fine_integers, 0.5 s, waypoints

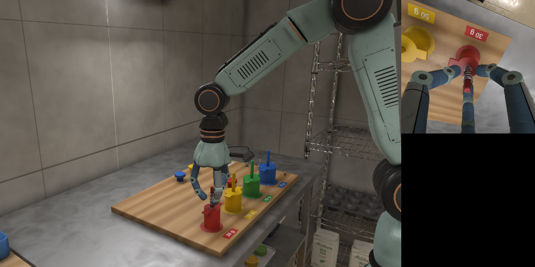R 359 137 112, 0 -1 -100, 10 99 -1, 26, tips 0 -21 147, 19 11 147, -18 11 147. Base. Camera -92 721 477, 62 -74 -26, -76 -64 0
35916,13710,11181,-1614,-31330,100,2648,0,-2122,14668,1853,1058,14671,-1830,1065,14681,0,0,0

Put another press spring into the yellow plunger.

36964,9363,17181,-1655,-31346,82,2642,0,-2102,14662,1910,1120,14696,-1817,1072,14682,13,58,3
